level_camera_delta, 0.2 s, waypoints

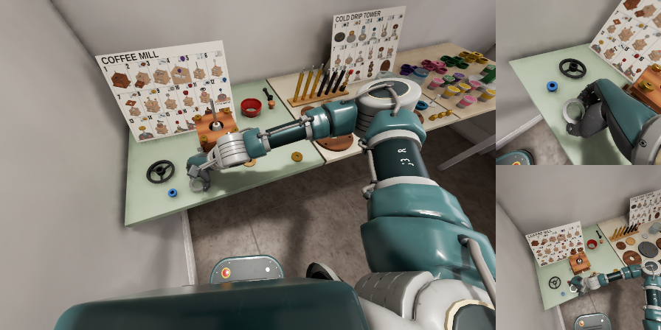R -168 497 254, -23 94 -27, -75 0 66, 35, tips 15 11 124, 15 80 125, 6 43 69, -10 40 61, -21 39 55. Base. Camera 522, 0 84 54, 100 0 0

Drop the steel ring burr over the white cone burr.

R501485502500501500485t502521497i502480497m500500496r500501496l500501497 B500500500
